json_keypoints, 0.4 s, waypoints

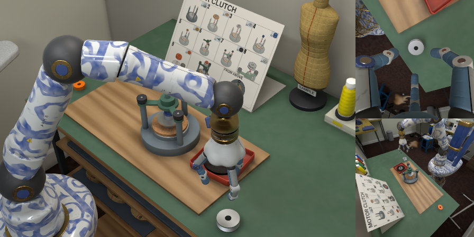R 400 -324 940, 0 1 -100, 56 -83 -1, 69, tips 0 -43 146, 37 21 146, -37 21 147. Base. Camera -227 -881 1872, 50 56 -66, 71 -70 -5
{"arm": {"points": [399.9, -324.8, 1059.7, 375.3, -286.7, 940.0, 425.0, -360.6, 939.4], "thumb": [0.0, -42.7, 146.4], "index": [36.8, 21.3, 146.4], "middle": [-36.7, 21.4, 146.8]}, "base": [0.0, 0.0, 0.000]}

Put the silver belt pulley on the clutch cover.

{"arm": {"points": [395.9, -341.1, 983.5, 366.4, -308.3, 863.3, 426.5, -374.2, 863.7], "thumb": [0.0, -42.8, 146.4], "index": [36.9, 21.5, 146.3], "middle": [-36.9, 21.4, 146.8]}, "base": [0.1, 0.0, 0.000]}
